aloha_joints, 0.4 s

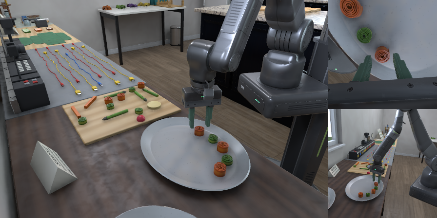R joints -34 45 105 0 30 -55, 429 173 49, 0 0 -100, 100 -1 0, 42. Torso joints 452. Camera 631 792 461, -12 -87 -49, -99 15 -2
[-0.598, 0.786, 1.841, 0.000, 0.519, -0.966, 0.38, 0.452]

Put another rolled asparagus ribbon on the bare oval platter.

[-0.438, 0.731, 1.735, -0.001, 0.680, -1.073, 0.38, 0.452]
